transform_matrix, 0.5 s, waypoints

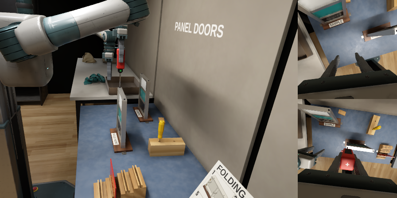R 478 94 465, -1 0 -100, -1 -100 0, 42. L 437 298 309, 1 0 -100, -16 -99 0, 64. Base. Camera 318 -1051 676, 27 90 -35, 96 -26 8
right matrix: 1.000 -0.010 -0.005 0.478 -0.010 -1.000 0.000 0.094 -0.005 0.000 -1.000 0.465; gripper: 0.042
left matrix: 0.987 -0.158 0.008 0.437 -0.158 -0.987 -0.004 0.298 0.008 0.003 -1.000 0.309; gripper: 0.064
base: 0.000 0.000 0.000

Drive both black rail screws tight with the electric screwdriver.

right matrix: 1.000 -0.010 -0.003 0.477 -0.010 -1.000 0.000 0.093 -0.003 0.000 -1.000 0.459; gripper: 0.031
left matrix: 0.987 -0.158 0.007 0.437 -0.158 -0.987 -0.004 0.299 0.008 0.003 -1.000 0.308
